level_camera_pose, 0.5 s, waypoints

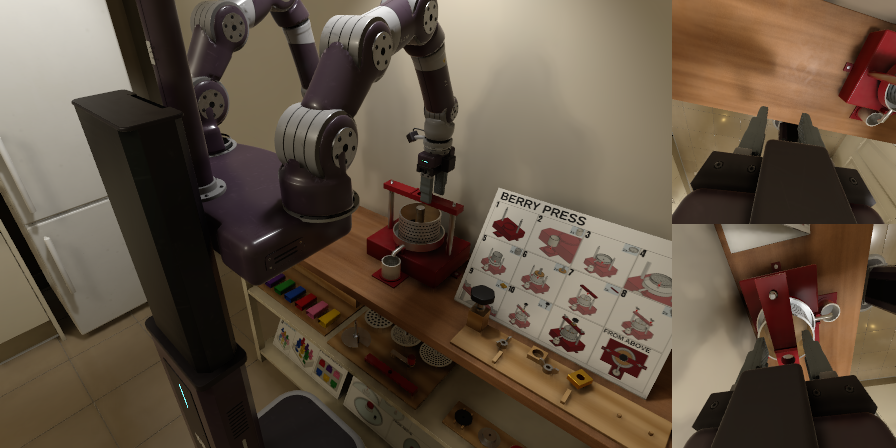R 231 516 960, 0 100 1, -71 0 -70, 50. L -65 506 1144, 1 100 1, 74 0 -67, 45. Base. Camera 1539, -2 53 85, 100 4 0
R558629490500600501429500430050 L484626536501600501574500433045 B500500500

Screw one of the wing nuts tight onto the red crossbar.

R564621473500600500429500430053
